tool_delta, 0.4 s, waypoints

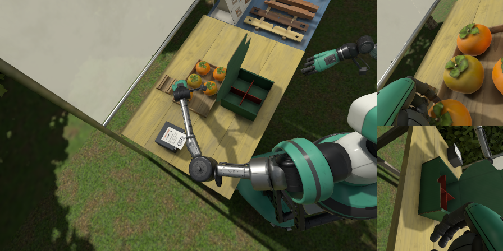R 494 868 572, -27 89 37, -88 -7 -47, 9, tips 15 35 124, 24 59 126, 6 59 126, -10 40 66, -21 39 59. L -110 951 522, 2 100 4, 24 4 -97, 45, tips 15 -5 124, 15 -86 126, 6 -44 67, -10 -40 60, -21 -39 54. Base. Camera 1809, -9 94 33, 100 10 0

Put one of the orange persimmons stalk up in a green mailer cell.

R500500500500500500499t500501500i500500500m500500500r500500500l500500500 L501498445500500500485t501484499i501515499m500500497r500499498l500499497 B500500500
